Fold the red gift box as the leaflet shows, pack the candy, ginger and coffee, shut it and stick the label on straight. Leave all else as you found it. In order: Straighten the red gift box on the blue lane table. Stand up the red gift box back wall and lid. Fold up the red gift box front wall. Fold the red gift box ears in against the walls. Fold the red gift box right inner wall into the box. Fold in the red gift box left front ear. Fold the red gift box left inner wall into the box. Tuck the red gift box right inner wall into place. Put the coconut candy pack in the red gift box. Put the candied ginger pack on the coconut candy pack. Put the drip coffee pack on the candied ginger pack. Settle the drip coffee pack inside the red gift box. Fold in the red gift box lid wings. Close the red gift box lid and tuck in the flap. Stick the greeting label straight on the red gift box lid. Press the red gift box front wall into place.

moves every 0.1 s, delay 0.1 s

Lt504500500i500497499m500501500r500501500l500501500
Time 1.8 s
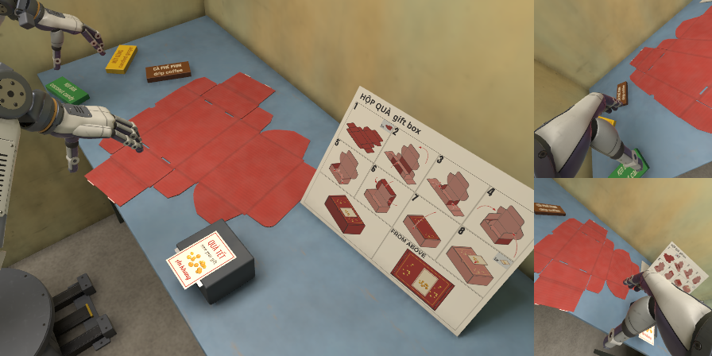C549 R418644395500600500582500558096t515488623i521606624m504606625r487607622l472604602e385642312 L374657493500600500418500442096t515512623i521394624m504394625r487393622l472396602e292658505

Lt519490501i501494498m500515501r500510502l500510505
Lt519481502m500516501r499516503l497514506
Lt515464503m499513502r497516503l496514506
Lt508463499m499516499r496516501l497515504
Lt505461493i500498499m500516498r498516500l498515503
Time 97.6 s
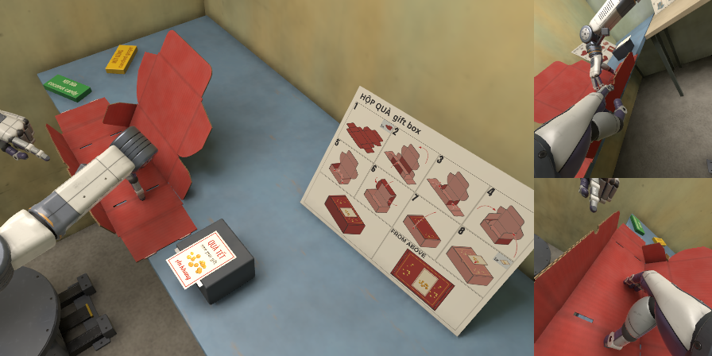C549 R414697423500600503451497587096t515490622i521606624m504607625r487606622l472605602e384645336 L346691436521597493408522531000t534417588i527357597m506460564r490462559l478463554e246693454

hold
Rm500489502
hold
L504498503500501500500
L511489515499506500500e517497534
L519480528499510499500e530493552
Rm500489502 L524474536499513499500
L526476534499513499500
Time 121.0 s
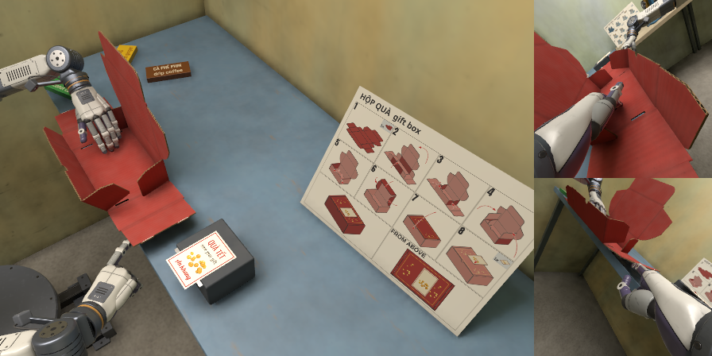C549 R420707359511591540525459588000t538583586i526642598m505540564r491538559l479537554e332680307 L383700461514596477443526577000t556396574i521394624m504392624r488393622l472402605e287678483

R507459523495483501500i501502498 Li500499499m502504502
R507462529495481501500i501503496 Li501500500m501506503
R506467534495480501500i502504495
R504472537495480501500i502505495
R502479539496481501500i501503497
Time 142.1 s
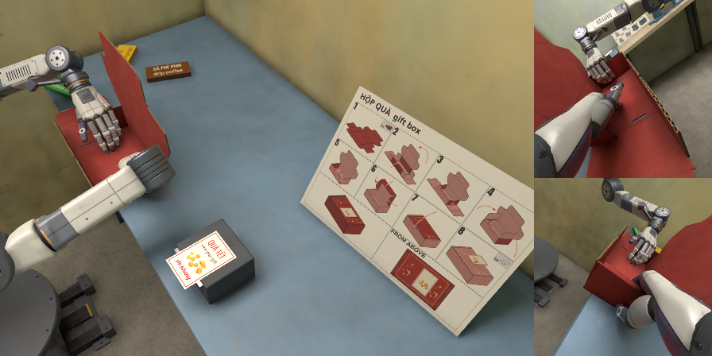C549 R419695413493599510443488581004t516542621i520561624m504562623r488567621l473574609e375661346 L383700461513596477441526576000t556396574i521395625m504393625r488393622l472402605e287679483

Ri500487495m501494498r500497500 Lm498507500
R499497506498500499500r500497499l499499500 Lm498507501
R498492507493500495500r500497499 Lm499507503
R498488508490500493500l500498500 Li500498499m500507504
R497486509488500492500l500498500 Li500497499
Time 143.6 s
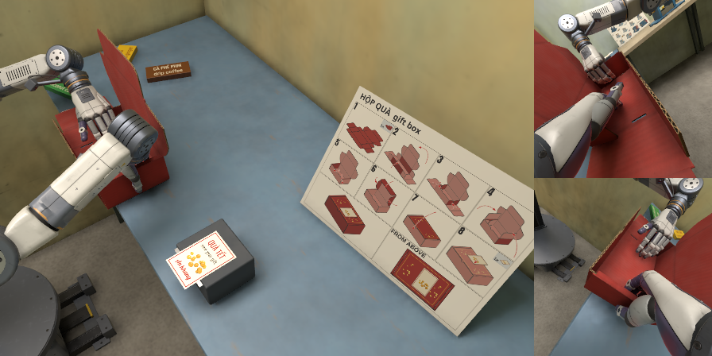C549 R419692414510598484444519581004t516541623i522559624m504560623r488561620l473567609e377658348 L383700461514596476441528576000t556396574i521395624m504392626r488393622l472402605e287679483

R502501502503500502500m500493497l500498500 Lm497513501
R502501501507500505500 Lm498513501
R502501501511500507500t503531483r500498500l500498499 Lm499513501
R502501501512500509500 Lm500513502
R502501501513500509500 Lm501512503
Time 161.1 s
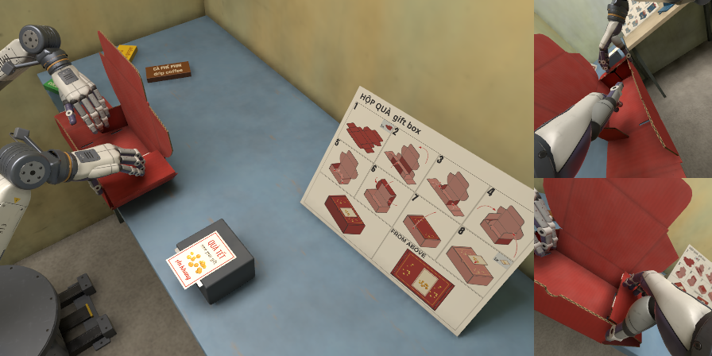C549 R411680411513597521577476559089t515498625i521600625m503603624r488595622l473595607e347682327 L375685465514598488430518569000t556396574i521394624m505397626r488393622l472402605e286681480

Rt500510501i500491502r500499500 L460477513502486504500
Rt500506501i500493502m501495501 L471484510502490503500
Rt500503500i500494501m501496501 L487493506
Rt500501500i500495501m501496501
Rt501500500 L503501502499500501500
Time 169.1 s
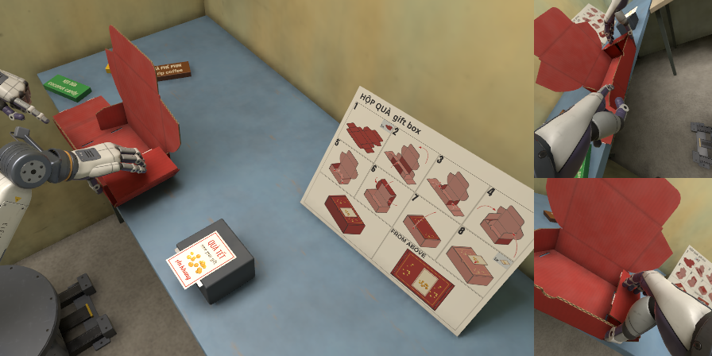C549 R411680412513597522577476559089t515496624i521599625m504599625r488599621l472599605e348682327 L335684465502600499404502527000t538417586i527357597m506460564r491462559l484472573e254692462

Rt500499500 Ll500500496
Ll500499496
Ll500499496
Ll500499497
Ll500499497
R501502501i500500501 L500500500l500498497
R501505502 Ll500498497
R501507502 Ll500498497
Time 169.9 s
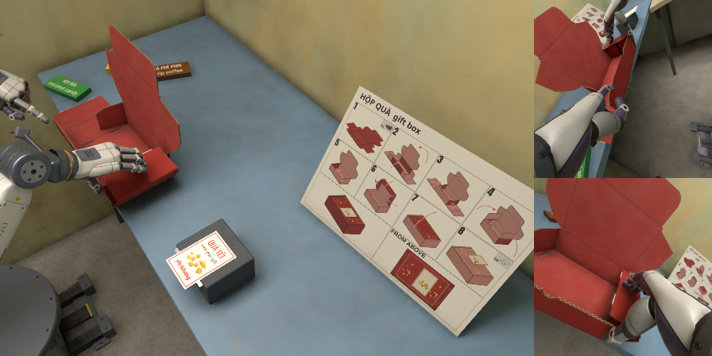C549 R411680412513597522577476559090t515494624i521599625m504599625r488600621l472600605e347681327 L335684465501600499404502527000t538417586i527357597m506460564r491462559l482470565e256693458

R501509502 Ll500498497
R502510502 Ll500498497
Ri500500499m500500501 Ll500498497
Ll500498497
Ll500498497
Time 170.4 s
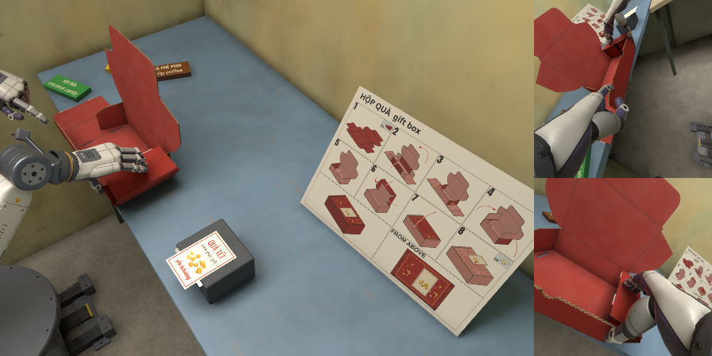C549 R412681413515596523577474559091t515494624i521600626m504600624r488600621l472600605e347682327 L335684465502600499404502527000t538417586i527357597m506460564r491462559l481467561e256693458

Ll500498497
Ri500499500m500499502 Ll499498497
Ll499498497
R501509502e498495500 Ll499498498e494494495
Rt499501500e496490499 L502502501e490489493
Ri499499501e493487499 Ll500499499e486485492
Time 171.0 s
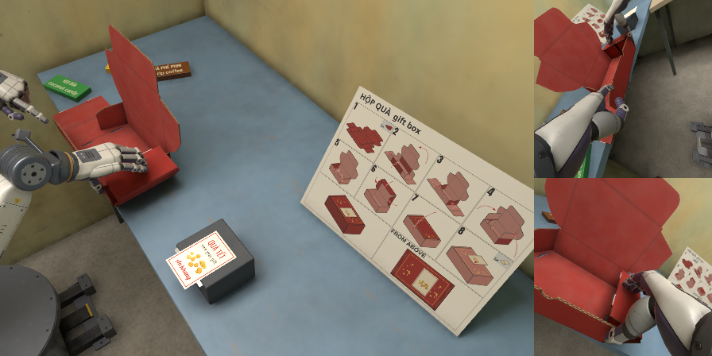C549 R412681413516596523576473559092t515494624i521600625m504600625r488600621l472600605e346682327 L335684465502600499404502527000t538417586i527357597m506460564r491462559l479463555e256692458

Re493486498 Le485483492
Re492483498 Le484480492
Rm500497501e492482498 L501501500e484478491
Re492482499 Le485478492
Ri500499500e493482499 Le486478492
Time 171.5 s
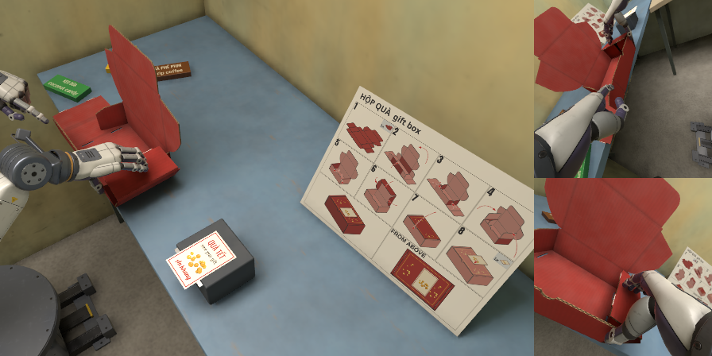C549 R412681413516596523576473559092t515494624i520599626m504600625r488600621l472600605e342674326 L335684465501600499404502527000t538417586i527357597m506460564r491462559l479463554e249683454

Rt500502501e494483500 Le488480493
Re495486500 L501500501e490483494
R500508500i501499500e497489501 Le493487496
Rm501497502e499492501
hold
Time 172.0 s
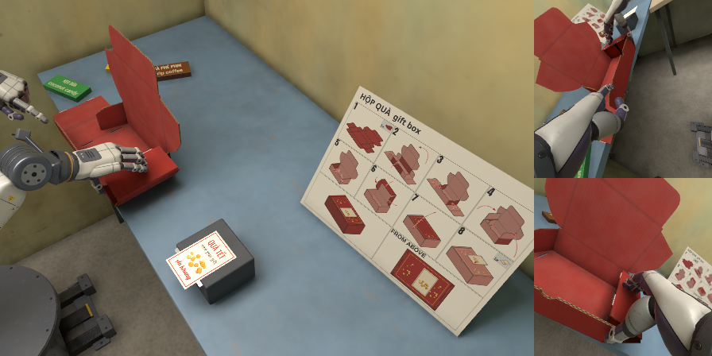C549 R412681413516596523576473559092t515494625i521599625m504601625r488600621l472600605e338666325 L334684465501600499404502527000t538417586i527357597m506460564r491462559l479463554e244674451

Rm500496501
Rt500503500m500496501
hold
Rm500495501
hold
R500509501 L501503501500499501500
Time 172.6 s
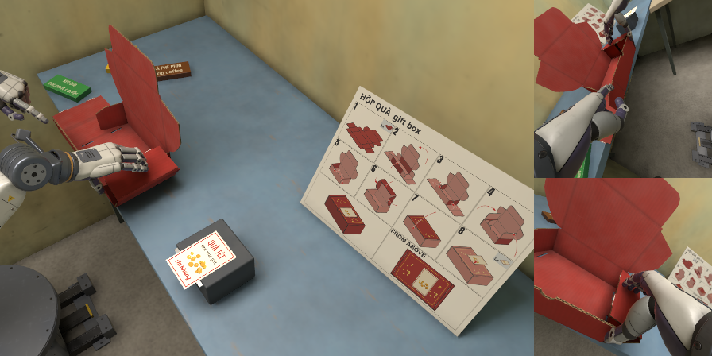C549 R412681413516596523576473559091t515494624i521599625m504600625r488600621l472600605e338665325 L335684465501600499404502527000t538417586i527357597m506460564r491462559l479463554e243673451

R500510501i499499500 L499511502501498503500e493498509
R500511501 L496518503502497506500e488496517
Rm500495502 L495521504502496507500e487495522
Rm500494502 L500520507502496506500e494496520
Rt500503501 L511516515501498504500e506498518
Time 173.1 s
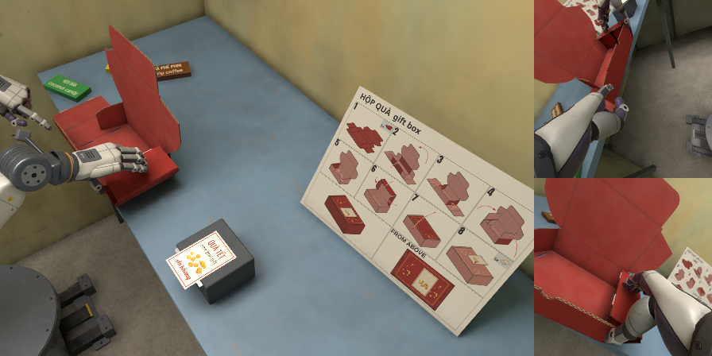C549 R412681413516596524576473559091t515494624i521599625m504600625r488600621l472600605e338665325 L332691466494600501403494522000t538417586i527357597m506460564r491462559l479463554e240672456

Ri500499501 L521512522e519500518
L529508524500504500500e527500520
Ri500498501m500493501 L532505521500508500500i499500500e531499522
L535504517500512500500i497500501e535497523
L537504511500515500500i496501502
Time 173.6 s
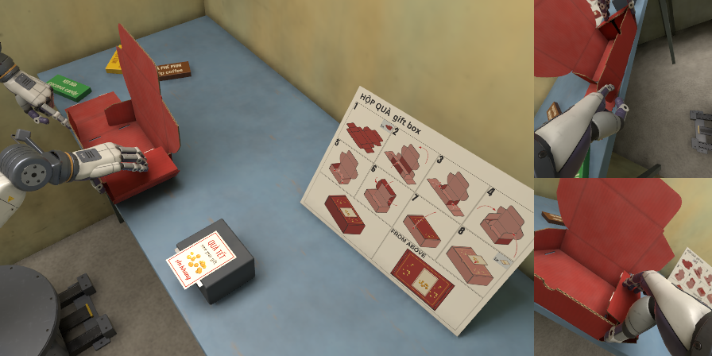C549 R412681413516596524576472559091t515495625i521600626m504601625r488600621l472600605e338666325 L343695476492600502404491528000t538417586i528357597m506460564r491462559l479463554e249671466

Rt500499500 L538504506500518500500
Rm499492501 L537503502500520500500i497498498
Rt500498499i500497500 L535502498500522500500i500496495
L531501493500522499500i502495493
Ri500497500m499492502 L527500491500521499500i504496494
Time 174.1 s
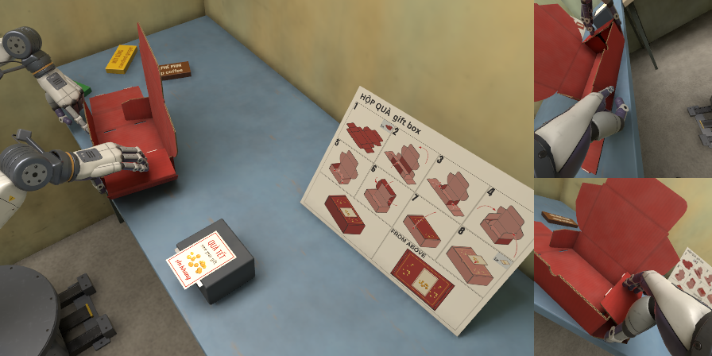C549 R412681413516596524576473559090t515495625i521600625m504600625r488600621l472600605e338666325 L361697477493600505419491559000t538417586i525357598m506460564r491462559l479463554e268667477

L521500488500519500500i504496494
Ri500497501m499492502 L516500487500516500500i503496494l499499501
Rm500491502 L511501487500513500500i500496494l498499501
L507501489499509501500i499497496r499500500l499499501
L504501491500506501500i498498497l501500500
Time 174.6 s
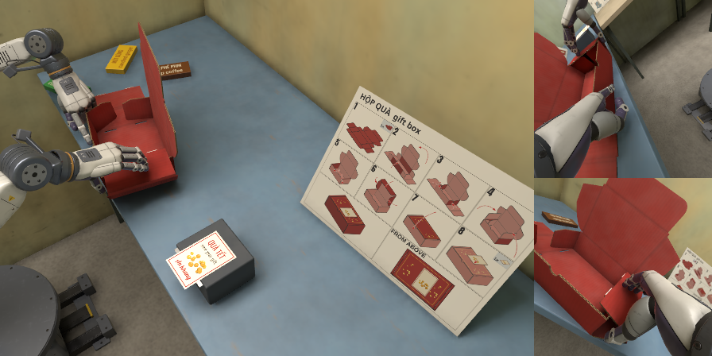C549 R412681413517596524576472559091t515494624i521599625m503600625r488600621l472600605e338666325 L369696472496600507439492579000t538417586i528355596m506460564r491462559l477462555e280663480

L503501493m500500501r498500500
L498501500500496501500
Ri500499500 L487498513500482500500e478509495
Rm501490501 L473497523499470499500r500500501e457514491
Ri500499500 L458497521496463496500r501500501e438518482
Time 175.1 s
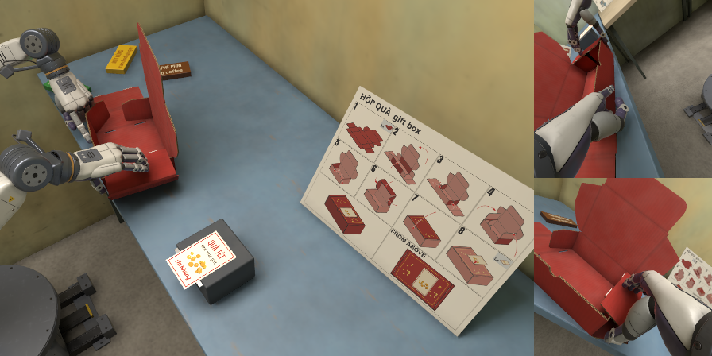C549 R412681413517596524576472558090t515494624i521598626m504600625r488600621l472600605e338666325 L366695473496600505430493571000t538417586i527356597m506460564r489462558l478462555e278664479

L451502513494464490500r501500500e422518469
L449512503492469482500e411514452
Ri501500500 L451522497491475474500e407504438
L453529494491478469500
L461526496493481472500
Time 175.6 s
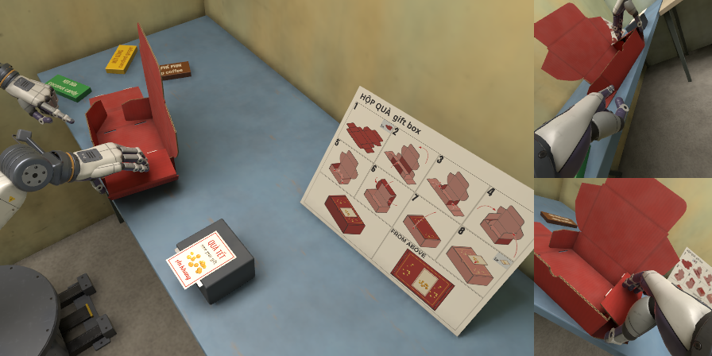C549 R412681413517596524576472558090t515494624i521599625m504600625r488600621l472600605e338666325 L343700476524597494406525525000t538417586i527356597m506460564r490462559l478462555e240671461

L476517500497487484500
L492508502499495494500
Rm501489501
Ri500500501
Rt500498500i500502500m501492502r500503500l500502499 L502500501
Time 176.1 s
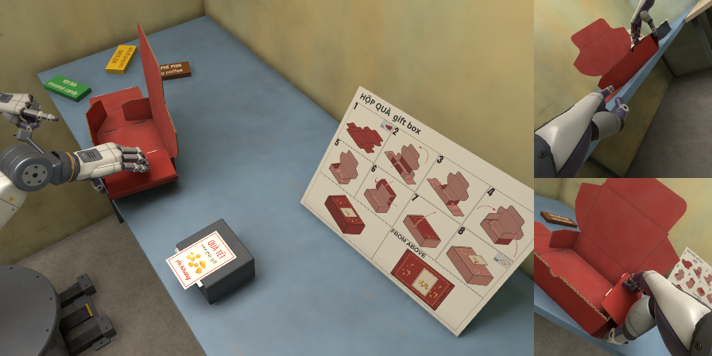C549 R412681413517596524576472558090t515494624i521599625m504600625r488600621l472600605e338666325 L336705476544590495411545510000t538417586i527356597m506460564r490462559l478462555e221666447

R497512500t500494499i500506499m501496503r500506500l500504498 L511497508502502505500e509503517
R496514499i500507498m501497503 L522492518504503511500e524507535
R496515499i500506497m501497502 L531489525505504515500
R497516499497499504500i499502499 L534489527505504515500
R498516500m501494502 L536490526507505514500
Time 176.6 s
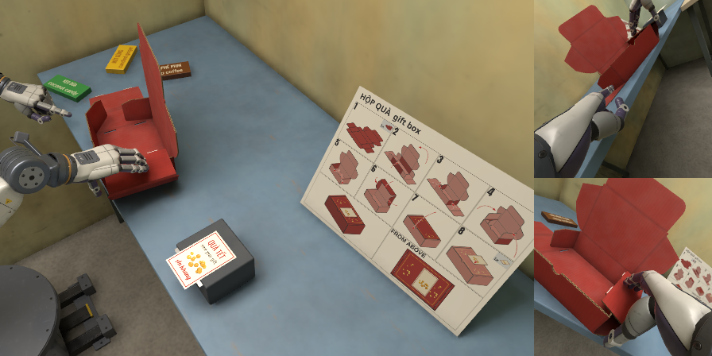C549 R411681412517596524576472558096t515489623i521605624m504605626r488606621l472603603e337666324 L343702482531595498406531516000t538417586i527356597m506460564r490462559l478462555e230669457

Ri500499501 L537492525510506513500
L535496518508506510500
L532500509504507506500
R499514501 L529502500501510504500
L526500494500514504500e532494514
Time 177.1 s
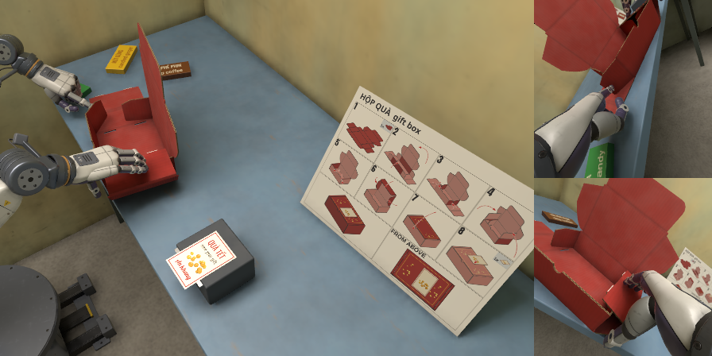C549 R411682412518595524576471558096t515489623i521606624m504607625r488606621l472603603e336666323 L359700491515599506405513529000t538417586i527356597m506460564r490462559l478462555e252669473

L526498493500519505500i501496494
Rm500490502 L527498495500523507500
L528497497501525508500i502496494
L529496497502526508500i503496494
Ri500498500m501490502 L529495494502525507500i504496494
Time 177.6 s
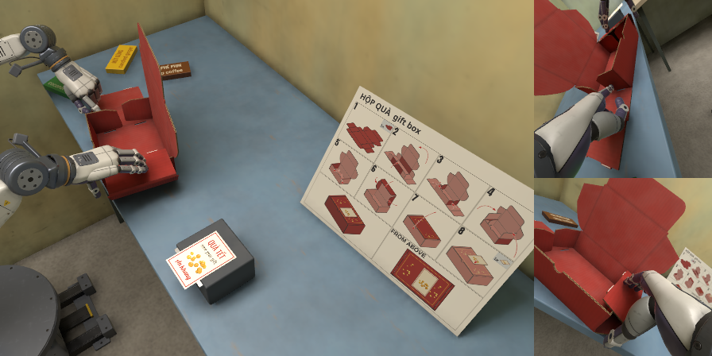C549 R411682412518595524576471558096t515489623i521606624m504607625r488606621l472603603e336666323 L371698488506600504421503561000t538417586i527355595m506460564r490462559l478462555e271663483

Rm501490502 L529495492502524506500
Rm501489502 L525496489502520505500i502496494
Ri500498501m501489503 L520497489503516504500i500496494
Ri500496501 L515499489502512503500i498496494
Ri500495502 L509499491502509503500i496496494
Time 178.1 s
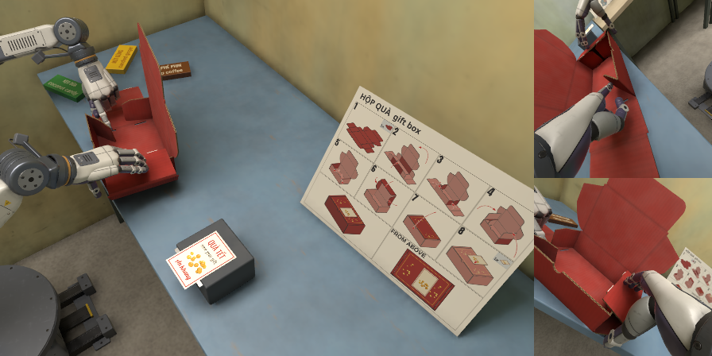C549 R411682412518595524576471558096t515489623i521605624m504607625r488606621l472603603e336666323 L382696484499600507447493584000t538417586i529351590m506460564r490462559l478462555e293653487

Rm500488503 L499501489501503502500
Ri500493502 L489501488500498501500i498501501
L482502485500494500500i501504506
Ri500493501 L482501485500493500500i504508512
Ri500493501 L482502483500493500500t498501499i506511513
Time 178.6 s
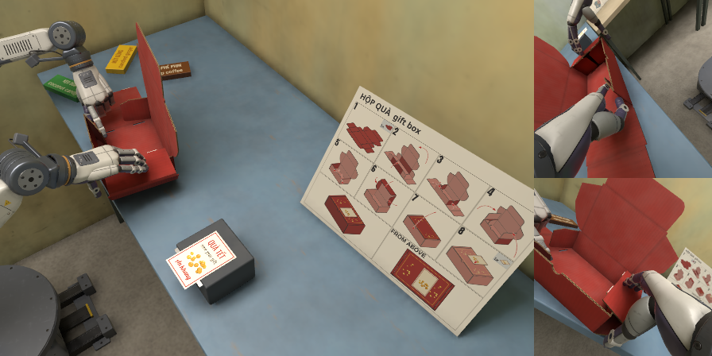C549 R411681412518595525576471558096t515489623i521602625m504606625r488606621l472603603e336666323 L378695477497600508447491584000t538417586i525351590m506460564r490462559l478462555e292655485

Ri500492502m500488502 L483502483500494500500t498503501i507512512
L483502482500494500500t498504502i506509509
Ri500491502 L485501482500494501500t499505502i503504504e481513489
Ri500489502 L490501487500495501500t499505501i498497497
Lt499503500i493490490
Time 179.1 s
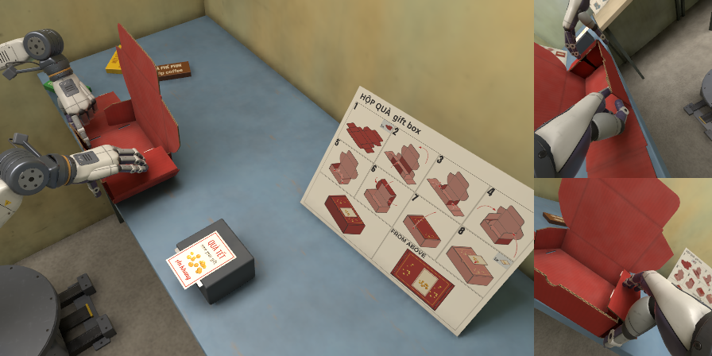C549 R411681412518595525576471559096t515489623i521600625m505605626r488606621l472603603e336666323 L369695469496600508437492578000t535421587i531364604m506460564r490462559l478462555e281661482

Ri500491502m499489502 Lt498499495i490489487
Lt497494491i490490486
Lt496491487i492496493
Ri500491502m498490501 Lt500495498i500496494
Lt503499504i510496494
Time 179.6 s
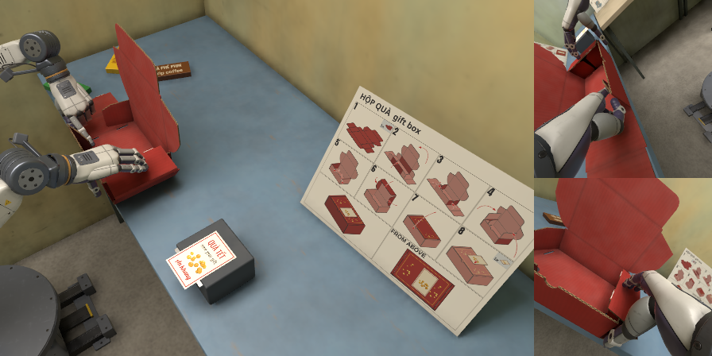C549 R411681412518595525576471559096t515489623i521599626m505604626r488606621l472603603e336666323 L369695468496600508436491577000t531416578i517353592m506460564r490462559l478462555e279663481

L502502500t505501509i512496495
Rm498491501 Lt504502507i512497494
Lt502503506i512498495
Lt500505504i510502501
L501502499500501500500t499506503i503510512
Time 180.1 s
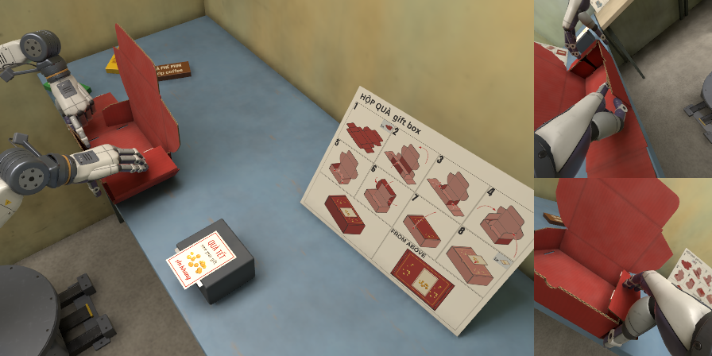C549 R411681413518595525575471559096t515489623i520599626m504604626r488606621l472603603e336666323 L369695468496600508436491577000t535417585i533350587m506460564r490462559l478462555e280662481

Rm499492501 Lt499507503i497510513
Lt500500498i493510512
Lt502496498i489507509
Ri501491501m499492500 Lt501494496i488505505
Ri501491501m499493500 Lt498491492i490502503
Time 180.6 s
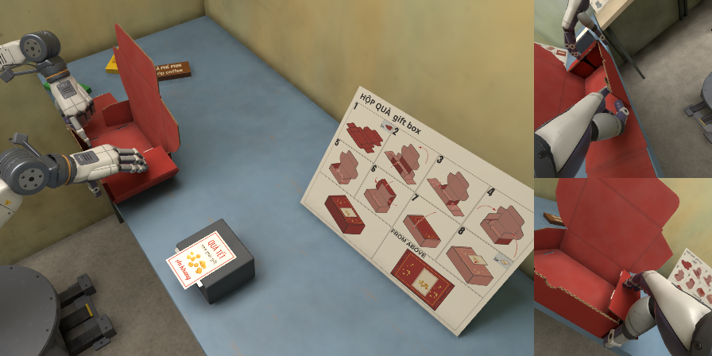C549 R411681413518595525575471559096t515489623i520599626m504604626r488606621l472603603e336666323 L369696468496600508437492577000t535420587i524361602m506460564r490462559l478462555e279663481

Ri501491502 Lt495492489i501496496
Ri501491502m499494501 Lt495494490i507494494
Lt497499496i512495495
Lt502503506i512496495
Ri501490502m499494501 Lt505504509i512497494
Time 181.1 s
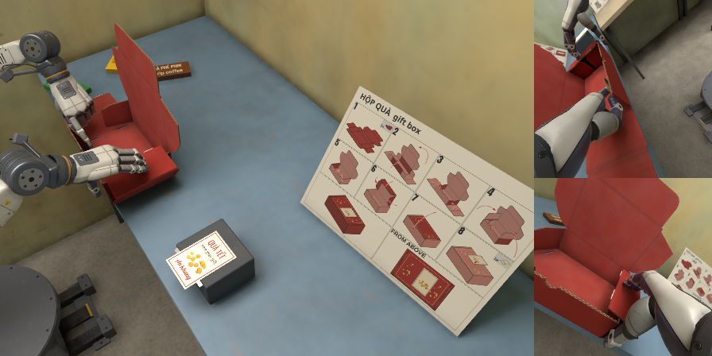C549 R411681412517595525576471559096t515489623i521600626m504604625r488606621l472603603e336666323 L369696468496600508437492577000t530412576i526358598m506460564r490462559l478462555e279663481

Rm499495501 Lt505504508i510497494
Lt504503505i504497494
Lt503501503i498497497
Rm499496502 Li492498499
Lt501500500i488502503
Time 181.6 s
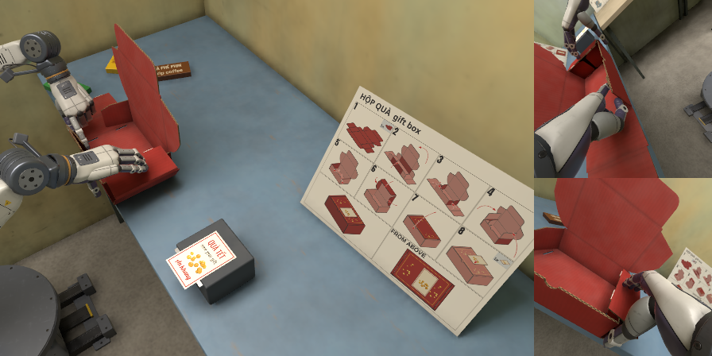C549 R411681412517595525576471559096t515489623i521600626m504604625r488606621l472603603e336666323 L369695468496600508437491577000t536417586i532354593m506460564r490462559l478462555e280663481

L501501500t498502500i489504506
Rm500497501 Lt498505503i499503504
Lt499507504i504501501
Lt500501500i511500500
Ri500490502 Lt501497497i512499497
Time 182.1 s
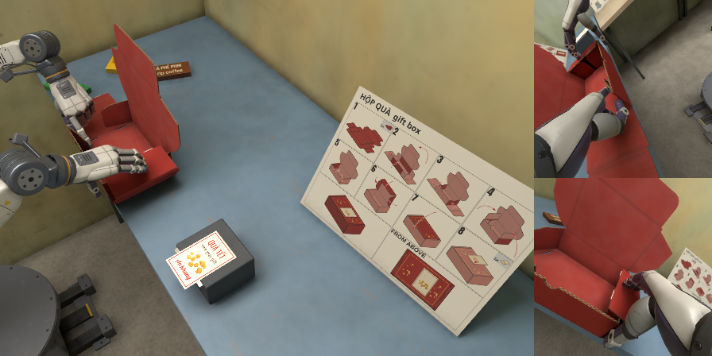C549 R411681412518595525576471558096t515489623i521600626m504604625r488606621l472603603e336666323 L369695468496600508437492577000t535422589i524357597m506460564r490462559l478462555e279663481

Rm499497501 Lt502495497i512500498
Rm499498501 Li508499496
Lt502498500i500499499
Li494499500
Li488502504
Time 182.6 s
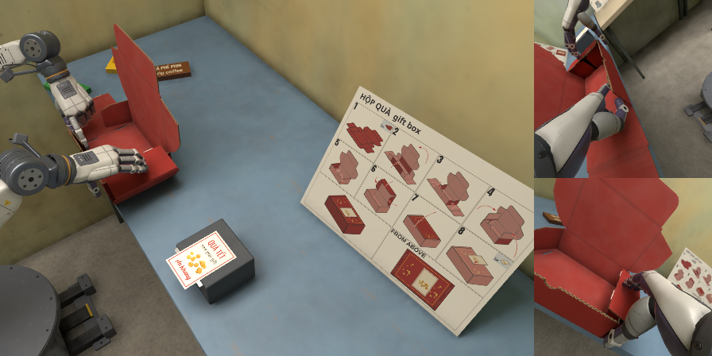C549 R411681412518595525576471558096t515489623i521600626m504604625r488606621l472603603e336666323 L369695468496600508437491577000t537417586i533356595m506460564r490462559l478462555e279663481

Ri500490502m499499501 Lt498501499i488502504
Lt498504502i497501502
Lt499507504i503500500
Lt499501499i510498496
Lt501498498i512497495
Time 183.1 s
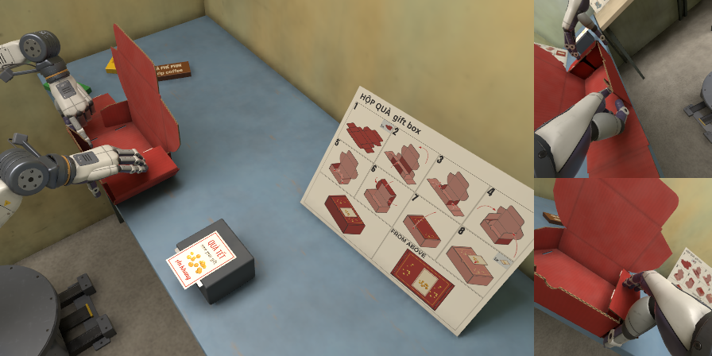C549 R411681412517595525576471558096t515489623i521600626m504605625r488606621l472603603e336666323 L369695468496600508437492577000t535421589i524357598m506460564r490462559l478462555e279663481

Rm499499501 Lt501495497i512497495
Lt502497499i508497495
Li501496494
Ri499490502m500500501 Li494495494
Lt501500500i489495493
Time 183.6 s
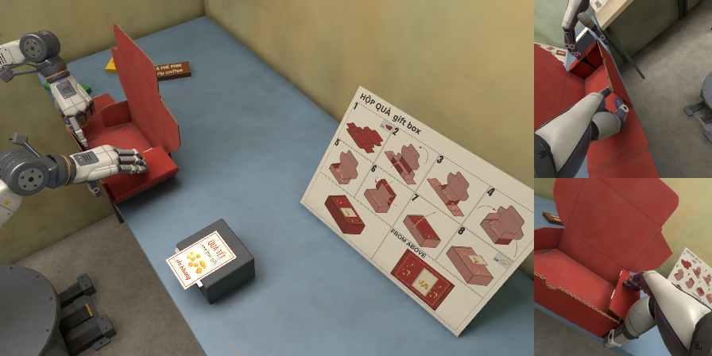C549 R411681412517595525576471558096t515489623i521600626m504605625r488606621l472603603e336666323 L369695468496600508437491577000t537417586i533356596m506460564r490462559l478462555e279663481

Li489495493
Ri500490502 Lt497500498
Lt498502500i501500500
Lt498503501i506503504
Lt500501500i511504505e501502494
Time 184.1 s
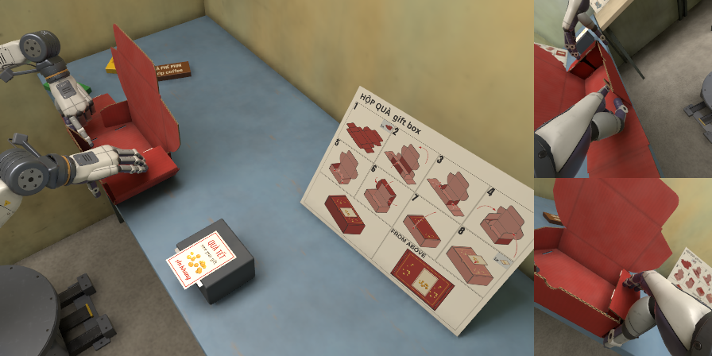C549 R411681412517595525576471558096t515489623i521600625m504606626r488606621l472603603e336666323 L369695468496600508437492577000t535418585i522352591m506460564r490462559l478462555e279663481

Rm500498500 Lt501499500i512501501e503506485
Lt502498499i512497494e504507480
Lt502498500i506496494
Li498496494
Lt501499501i492495494
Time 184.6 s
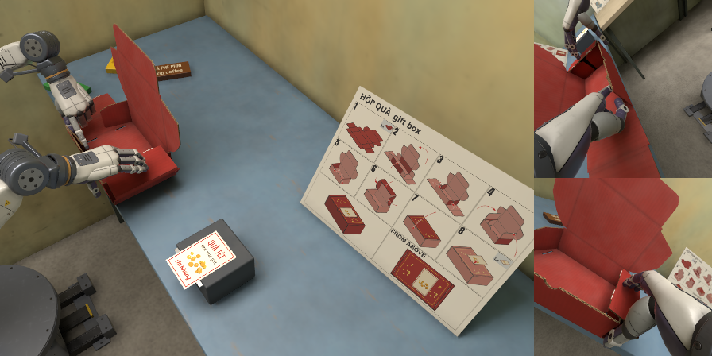C549 R411681412517595525576471559096t515489623i521600625m504606625r488606621l472603603e336666323 L369695468496600508437492577000t537417586i534354594m506460564r490462559l478462555e281665475

Li489495493
Rm501498501 Li489496493
Rm501497501 Lt497502499i496500499
Lt498504502i502503505
Lt499505502i507502503
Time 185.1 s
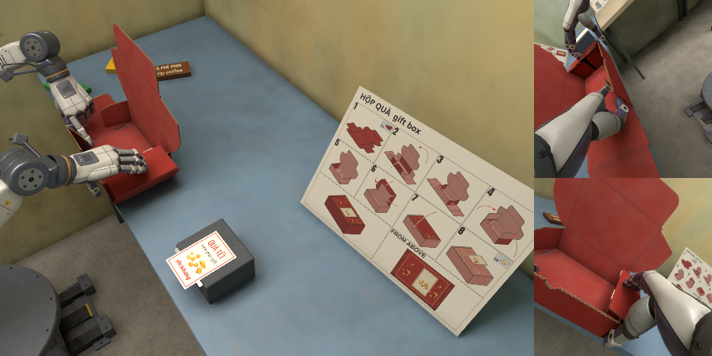C549 R411681412517595525576471558096t515489623i521601625m504606625r488606621l472603603e336666323 L369695468496600508437492577000t536418586i521352591m506460564r490462559l478462555e281664475

Lt500500499i512500499
Lt501497498i512500498
Lt501496498i511502501
Li504506506
Lt501499500i496509511
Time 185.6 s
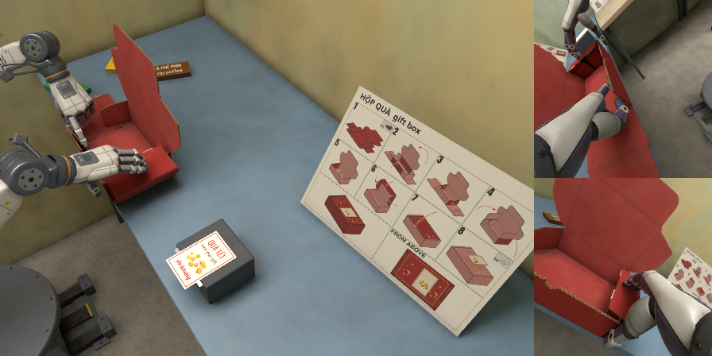C549 R411681412517595525576471558096t515489623i521600625m504606625r488606621l472603603e336666323 L369695468496600508437492577000t536417586i534353592m506460564r490462559l478462555e281665475

Li490510511
Li488507508
Rm501496500 Li488502503
Lt499500499i495496496
Lt498502500i503494494
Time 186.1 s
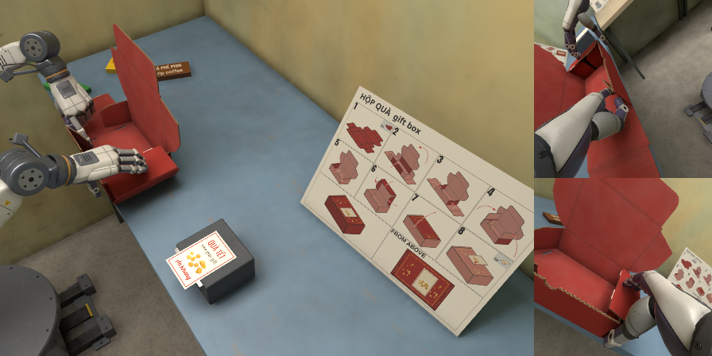C549 R411681412517595525576471558096t515489623i521600625m504606625r488606621l472603603e336666323 L369695468496600508437492577000t537417586i520363604m506460564r490462559l478462555e281664475

Lt498504502i507495495
Lt498501499i512496495
Ri499490502 Lt501499500i512496495
Rm500497501 L500501498i512497494
L498501495t502498500i507496494
